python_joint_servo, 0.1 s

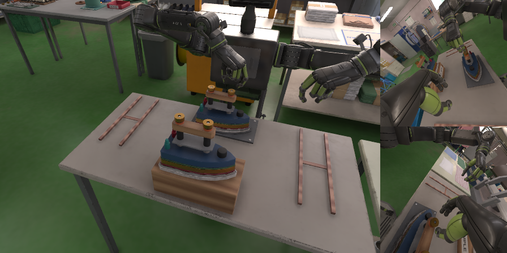R joints 127 31 -95 106 128 -58 -7, 362 16 218, 0 0 -100, 15 99 0, 36, tips 15 22 125, 23 73 125, 6 73 125, -10 41 66, -22 39 60. L joints 114 64 -83 84 135 -87 -38, 438 279 252, -3 -20 -98, -33 93 -18, 32, tips 16 -23 124, 24 -70 126, 6 -70 125, -10 -40 66, -21 -39 60. Torso joints 235. Base. Camera 1165 142 667, -72 -26 -64, -34 94 0
right.servo_j([2.208, 0.548, -1.664, 1.858, 2.234, -1.006, -0.128])
right.gripper.move(0.036)
right.move_thumb(0.015, 0.022, 0.125)
right.move_index(0.023, 0.073, 0.125)
right.move_middle(0.006, 0.073, 0.125)
right.move_ring(-0.010, 0.041, 0.066)
right.move_little(-0.022, 0.039, 0.060)
left.servo_j([1.983, 1.125, -1.440, 1.467, 2.350, -1.525, -0.655])
left.gripper.move(0.032)
left.move_thumb(0.016, -0.023, 0.124)
left.move_index(0.024, -0.070, 0.126)
left.move_middle(0.006, -0.070, 0.125)
left.move_ring(-0.010, -0.040, 0.066)
left.move_little(-0.021, -0.039, 0.060)
torso.move(0.235)
base.move(0.000, 0.000, 0.000)

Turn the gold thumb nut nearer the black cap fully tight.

right.servo_j([2.204, 0.549, -1.667, 1.864, 2.227, -1.000, -0.126])
right.move_thumb(0.015, 0.021, 0.124)
right.move_index(0.023, 0.073, 0.126)
right.move_middle(0.006, 0.073, 0.124)
right.move_ring(-0.011, 0.041, 0.066)
right.move_little(-0.021, 0.039, 0.060)
left.move_thumb(0.016, -0.023, 0.125)
left.move_middle(0.006, -0.071, 0.126)
left.move_little(-0.021, -0.039, 0.059)
